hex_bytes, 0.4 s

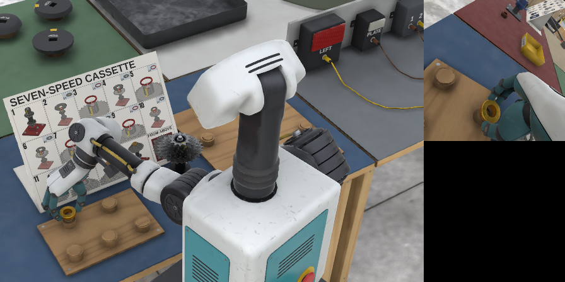R -309 1246 1190, -2 100 -1, -88 -2 -47, 35, tips 15 22 125, 24 72 125, 6 72 125, -10 42 59, -22 40 54. Base. Camera 1296, 2 65 76, 100 -3 0

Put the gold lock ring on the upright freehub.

7F57CF6AE800800800CB6800800800800800800800800800800800800800800800800800800
